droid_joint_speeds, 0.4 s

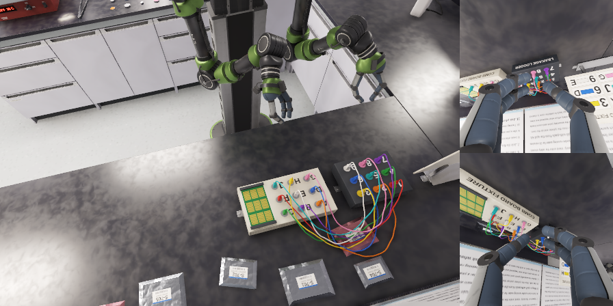R joints -44 3 133 131 98 77, 464 9 217, 48 26 -84, -66 74 -15, 20, tips 0 -19 145, 12 17 147, -12 18 146. L joints 11 -7 145 155 86 58, 467 322 218, 54 -6 -84, 33 93 14, 20, tips 0 19 146, 12 -17 146, -12 -18 147. Torso joints 653. Base. Camera 969 -274 920, -51 8 -86, 25 97 -6

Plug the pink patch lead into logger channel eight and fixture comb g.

done
